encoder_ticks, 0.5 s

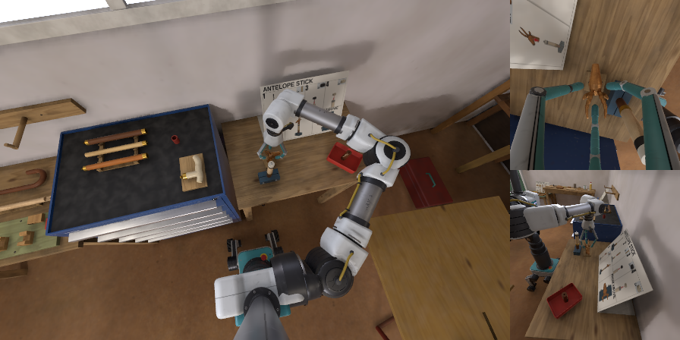R joints 117 45 -102 96 -78 89 59, 560 -159 895, 0 0 -100, -99 16 0, 52, tips 0 -33 200, 28 16 200, -28 16 200. Torso joints 219. Base. Camera 184 -17 1714, 35 -6 -93, -18 -98 0
3378,2558,893,3143,1160,3065,2722,52,0,-33,200,28,16,200,-28,16,200,219,0,0,2048

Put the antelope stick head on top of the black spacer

3328,2560,856,3159,1115,2994,2731,52,0,-33,200,27,16,200,-27,16,199,218,0,0,2048
